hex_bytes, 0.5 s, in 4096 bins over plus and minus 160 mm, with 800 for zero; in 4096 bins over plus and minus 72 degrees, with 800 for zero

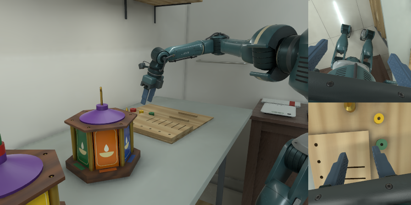R -32 252 984, -27 95 15, 49 1 87, 45. L 236 -106 399, 0 100 0, -48 0 88, 110. Base. Camera 345, 0 26 97, 100 -1 0

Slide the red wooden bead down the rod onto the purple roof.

C0EA73AC3788802961974800800800800800800000800800800
